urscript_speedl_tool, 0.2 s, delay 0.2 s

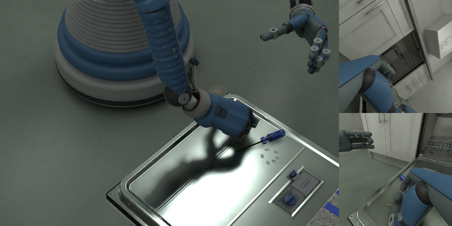R 219 1260 1095, 18 87 46, 92 1 -40, 4, tips 30 53 176, 33 97 178, 11 70 120, -18 64 106. L 399 1077 1264, -71 -1 -70, -70 11 70, 154, tips 26 17 196, 37 -167 199, 7 -168 200, -22 -169 194. Camera 1507, 0 74 67, 100 0 0

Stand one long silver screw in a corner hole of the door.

speedl(in_tool([0.000, 0.000, 0.000, 0.00, 0.00, 0.00]), a=5) # right
rq_move(248) # right
set_thumb([0.000, 0.000, 0.000]) # right
set_index([0.000, 0.000, 0.000]) # right
set_middle([0.000, 0.000, 0.000]) # right
set_ring([0.000, 0.000, 0.000]) # right
speedl(in_tool([0.000, 0.000, 0.000, 0.00, 0.00, 0.00]), a=5) # left
rq_move(0) # left
set_thumb([0.000, 0.000, 0.000]) # left
set_index([0.000, 0.000, 0.000]) # left
set_middle([0.000, 0.000, 0.000]) # left
set_ring([0.000, 0.000, 0.000]) # left
